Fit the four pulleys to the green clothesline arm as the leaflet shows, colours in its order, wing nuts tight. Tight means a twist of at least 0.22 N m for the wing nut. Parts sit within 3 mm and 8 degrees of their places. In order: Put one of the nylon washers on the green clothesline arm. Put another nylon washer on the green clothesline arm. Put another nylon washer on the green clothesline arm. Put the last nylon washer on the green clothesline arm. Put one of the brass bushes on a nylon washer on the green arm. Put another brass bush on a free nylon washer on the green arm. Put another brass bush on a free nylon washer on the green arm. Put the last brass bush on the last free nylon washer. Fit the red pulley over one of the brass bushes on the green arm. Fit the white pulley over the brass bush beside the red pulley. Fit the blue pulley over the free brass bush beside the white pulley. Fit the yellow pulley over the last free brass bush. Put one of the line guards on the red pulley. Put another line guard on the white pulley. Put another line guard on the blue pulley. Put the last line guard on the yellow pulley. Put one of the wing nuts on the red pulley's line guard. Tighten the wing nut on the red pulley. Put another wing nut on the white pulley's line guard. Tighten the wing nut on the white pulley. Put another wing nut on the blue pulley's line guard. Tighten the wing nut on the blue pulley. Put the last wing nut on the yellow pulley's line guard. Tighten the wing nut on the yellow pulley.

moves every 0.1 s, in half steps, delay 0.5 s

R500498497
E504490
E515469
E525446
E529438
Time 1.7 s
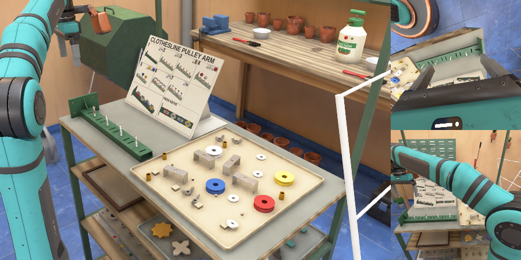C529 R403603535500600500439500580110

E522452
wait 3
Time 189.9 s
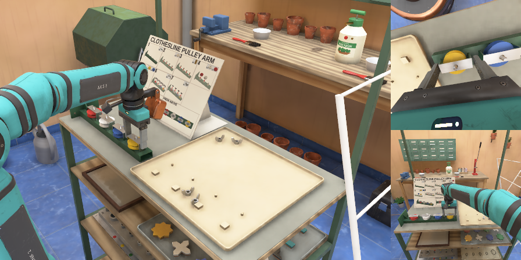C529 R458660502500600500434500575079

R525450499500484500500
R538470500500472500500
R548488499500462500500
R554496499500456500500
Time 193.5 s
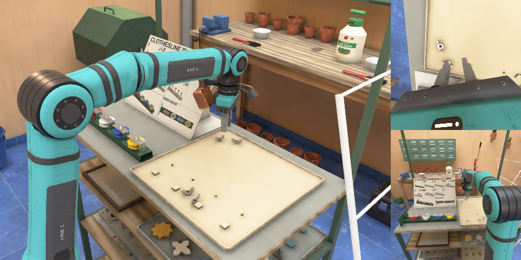C529 R534651512500600500472500404030

R506526504
R500514500
R498502498500500498500
R500498498
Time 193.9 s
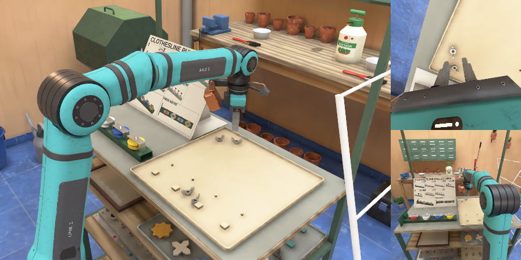C529 R542653517499600500495500400030

hold
hold
hold
hold
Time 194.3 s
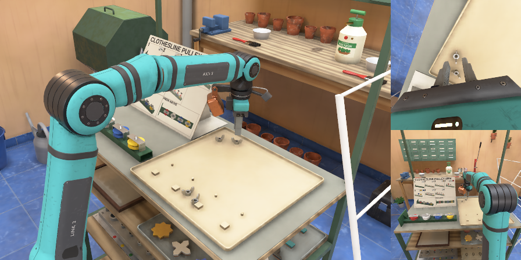C529 R543657517500600500497500400030

R498510498
R498524496
R498540496
R498546496
R498540498
R498528498
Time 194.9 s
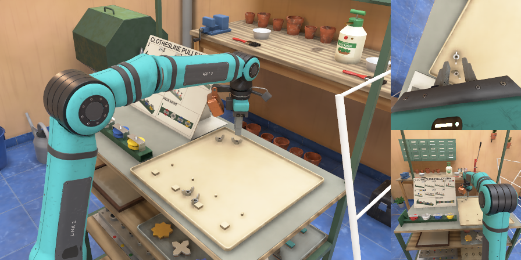C529 R543657517500600500497500400030

R500512498
hold
hold
R498498498500500500478
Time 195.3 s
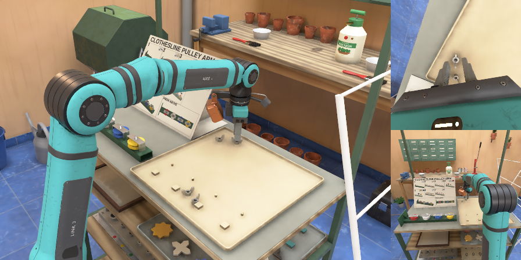C529 R543665517500600500497500400030

hold
hold
hold
hold
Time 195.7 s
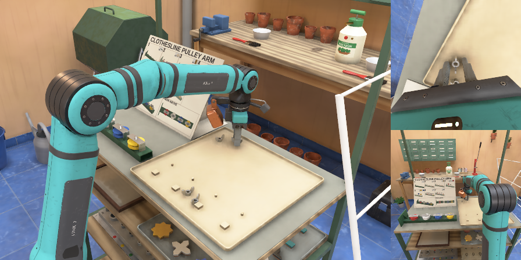C529 R543668517500600500497500400030

hold
R498476498
R498454498
R492420498
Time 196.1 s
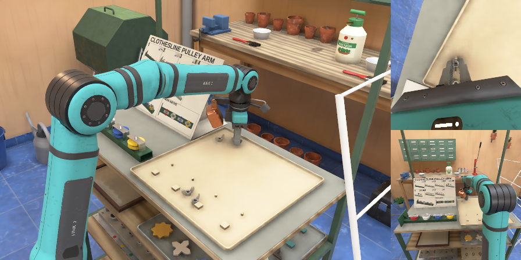C529 R543668517500600500497500400015

R480402497
R450408490
R415428485
R390446485
R378458494
R376472508500498502500
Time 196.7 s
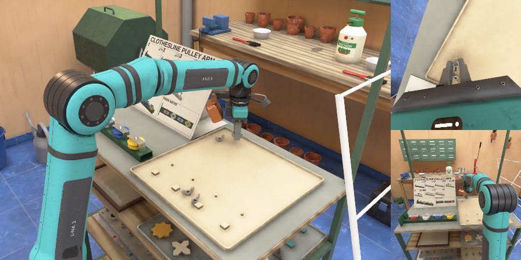C529 R543661517500600500497500400015

R377482522
R377492533
R377496541
R377500545
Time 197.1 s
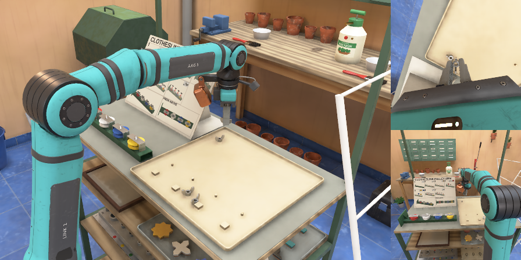C529 R527646515501600500497500400015

R379500547
R379500545
R379500545
R377500545
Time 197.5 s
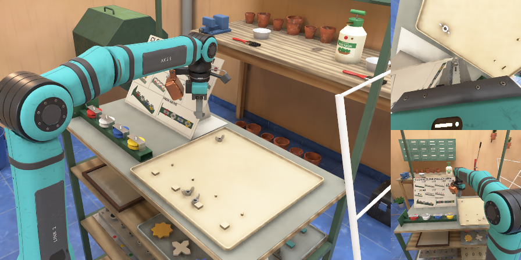C529 R507643518501600500498500400015

R377500545
R379500545
R379500545500498502500
R379500547
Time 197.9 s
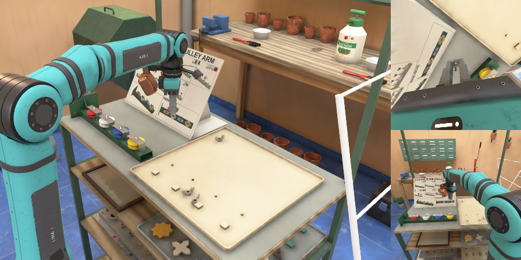C529 R485643527501600500498500400015

R379498546
R379498546
R379498544
R377500546
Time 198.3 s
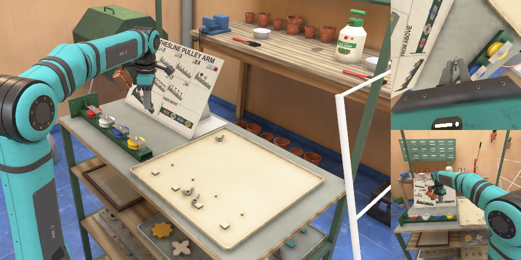C529 R460643536501600500498500400015

R381502546
R391508542
R406514533502498502500
R438522521
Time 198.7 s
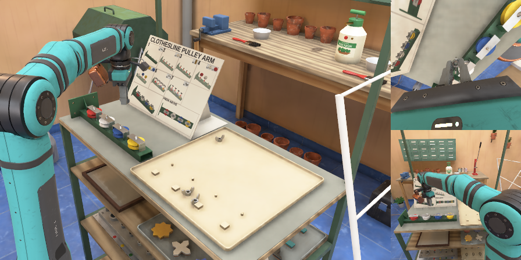C529 R438643545501600499498499400015

R470526510
R492520502
R498508500
hold
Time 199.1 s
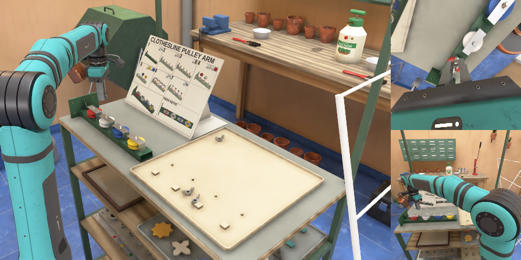C529 R417644553501600499498499400015

hold
hold
hold
hold
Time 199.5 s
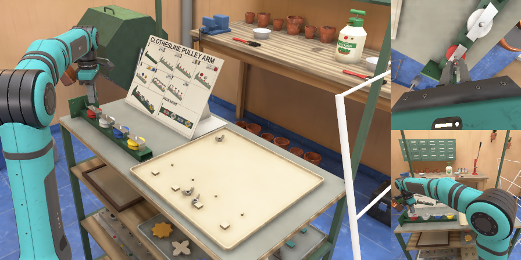C529 R411649555500600500499500400015

R500498496
hold
R502496496
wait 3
R498498496
R498502496
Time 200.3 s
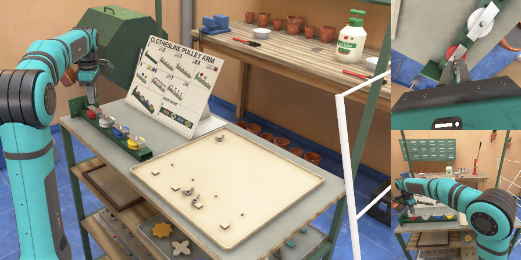C529 R411649555500600500499500400015

R498504496
R500506496
R500506496
R500508498
R500508498
R500510498
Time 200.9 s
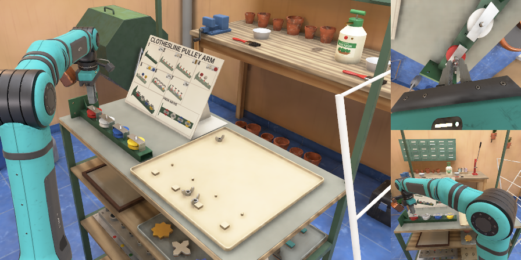C529 R411649555500600500499500400015

R500510496
R498512496
R498510498
R500508498
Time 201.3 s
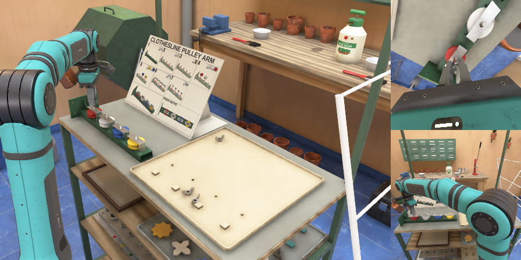C529 R411651555500600500499500400015

R500502496
hold
hold
R500500496500544500500
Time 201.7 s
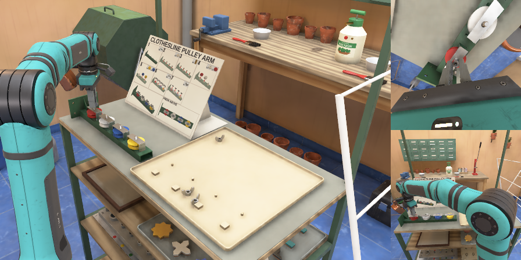C529 R411653555500600500499500400015

R500500496500588500500
R500500496500618500500
R499500496500618500500
R500500496500582500500
R499500496500540500523
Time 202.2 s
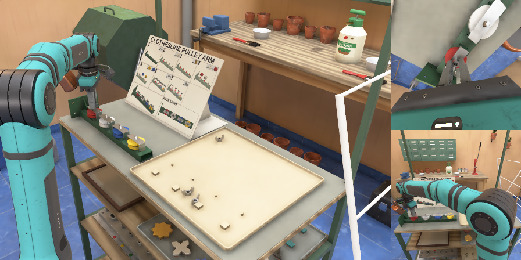C529 R411654555500600500498500400015

hold
hold
hold
hold
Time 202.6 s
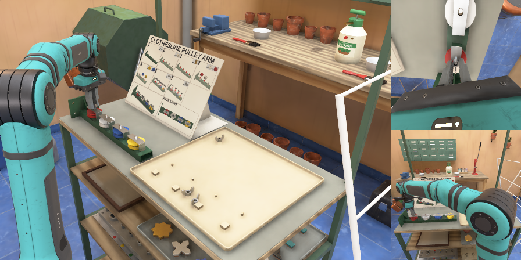C529 R411654555500600500435500424015

R497494494
R497492489
R505492474500498500500
R515494462500494500500
R509496453500490500500
R490498453500490500500
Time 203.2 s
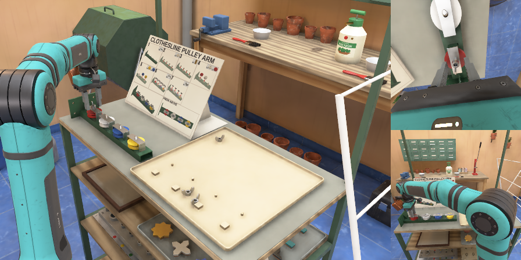C529 R411654555500600500428500430038

R470498463500490500500
R458498479500490500500
R455498501500490500500
R455496518500490500500
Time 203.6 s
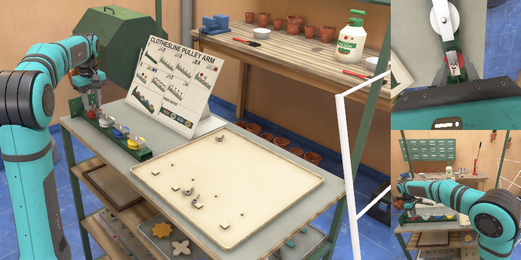C529 R412654550500600500430500429038

R468498533500490500500
R479498541500490500500
R501498543500490500500
R522498538500490500500
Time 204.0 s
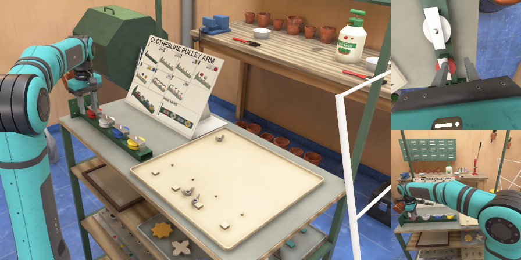C529 R408654545500600500434500425039

R540498520501490502500
R547498500501488502500
R549496480500488500500
R547496469500490500500
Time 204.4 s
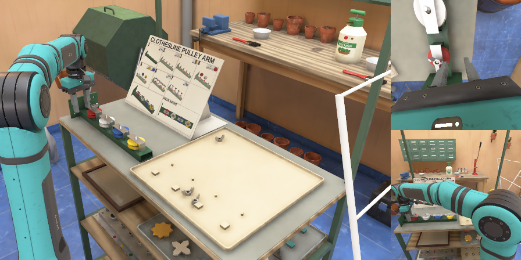C529 R402654551501600500439500420038

R532496458502490499500
R512498450502490499500
R486498453499490498500
R468498461499490498500
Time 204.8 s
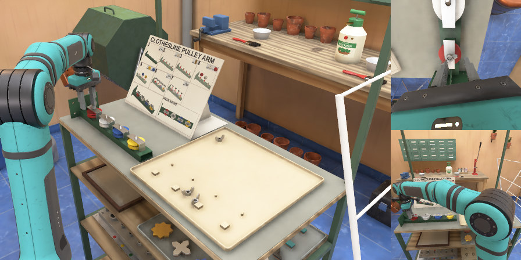C529 R409654554500600500445500416038

R457498480500490500500
R454498502500490500500
R456498520500490500500
R461498530500490500500
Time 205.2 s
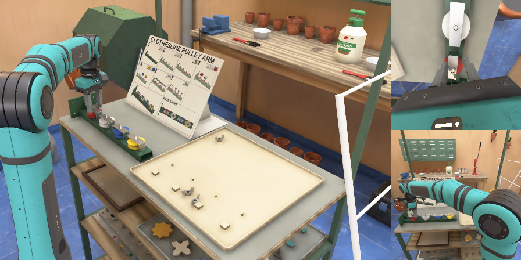C529 R414654548500600500450500413039

R480498538501490502500
R504498542501490502500
R529498536500490500500
R542498522500490500500
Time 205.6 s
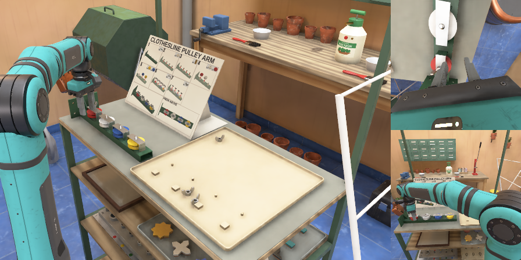C529 R408654544500600500456500410039

R550498501500490500500
R553496486500490500500
R544496469502490499500
R530496458502490499500
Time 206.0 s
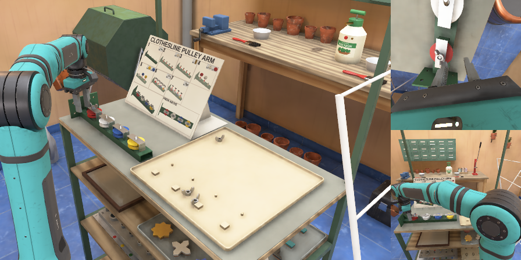C529 R404654552500600500462500408038

R507498449502490499500
R489498451500490500500
R469498465499490498500
R456498485499490498500
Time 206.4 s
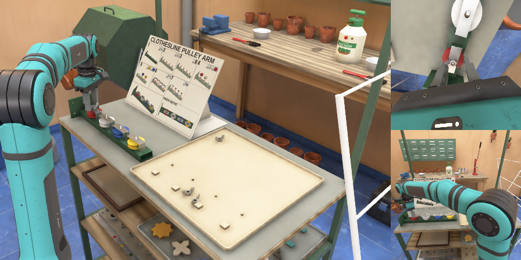C529 R413654553500600499468499405039

R449498503500490500500
R452498514498490500500
R465498528498490500500
R486498540500490500500
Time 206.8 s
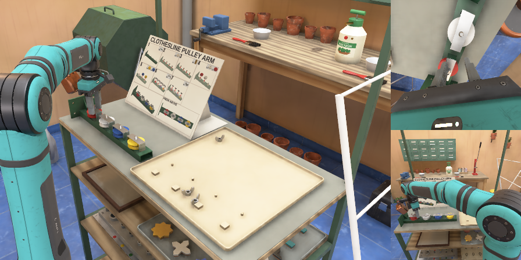C529 R414654545500600501474500403039

R510498543500490502500
R527498536500490502500
R542498522500490502500
R551498505502490500500
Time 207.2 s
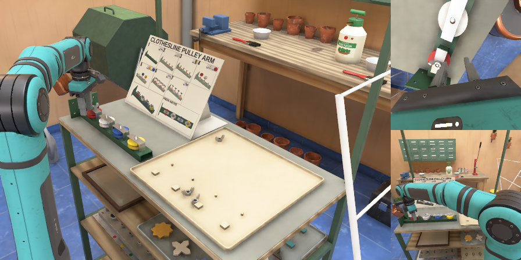C529 R406654545501600500480500402038

R553496485502490500500
R547496471502490498500
R528496457500490498500
R508498451500490500500
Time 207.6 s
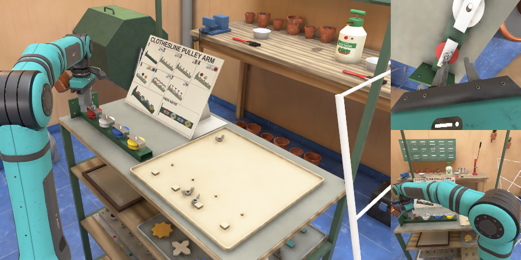C529 R406654552500600499486499401038

R486498457500490500500
R467498467500490500500
R452498483500490500500
R448498496500490500500
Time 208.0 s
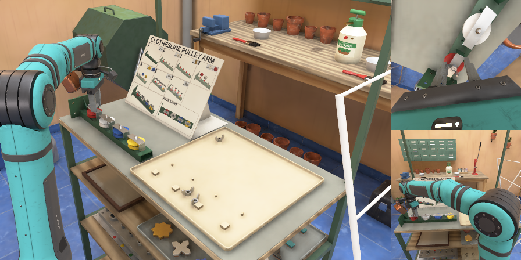C529 R415654552500600500493500400039

R456498514500490500500
R469498529500490500500
R490498542500490500500
R508498544500490500500
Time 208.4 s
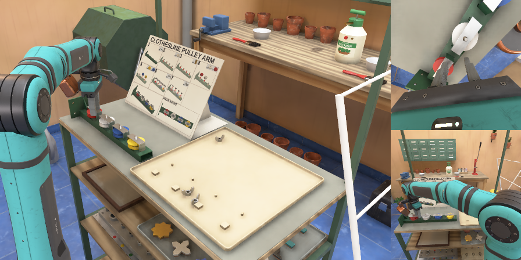C529 R413655544500600500500500400039

R528498534500488502500
R544498520500490502500
R554498504502490500500
R549496496502490498508
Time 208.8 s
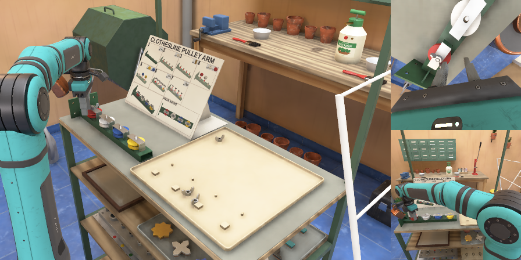C529 R406655547501600500506500400038

R514496500
R474496508
R464498510
R479498505500500500500
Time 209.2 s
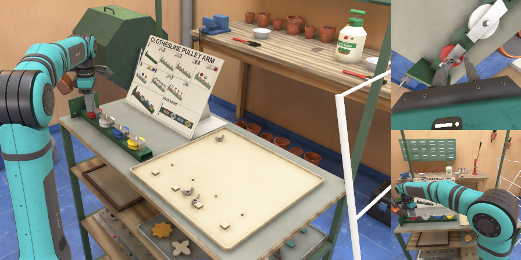C529 R411655553499600499513499401039

hold
hold
hold
R498496498500500500460
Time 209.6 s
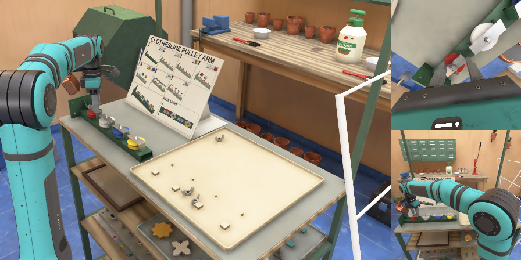C529 R413655554500600500517500401046

R500496498500500500460
R500496498500500500460
R501498496500500500478
hold
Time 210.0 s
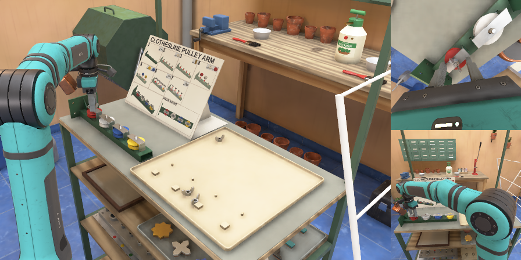C529 R411655555500600500516500401046

hold
R501498496500508500500
R501498496500542500500
R501498496500582500500
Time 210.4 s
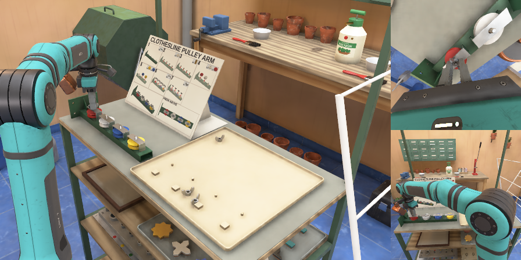C529 R411655555500600500517500401016

R500498496500610500500
R500498496500620500500
R499498496500622500500
R500498496500618500500
R499498496500602500500
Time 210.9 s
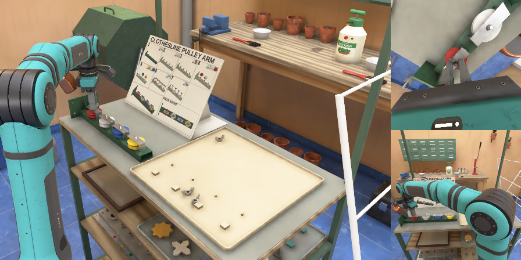C529 R411655555500600500493500400016

R500498497500584500500
R499498497500572500500
R499498497501566498500
R500498496501546498500
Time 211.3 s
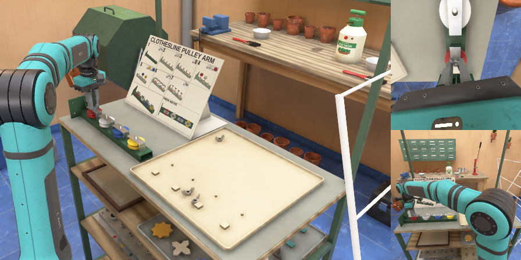C529 R411655555500600500427500432016

hold
hold
hold
R500496498500500500500
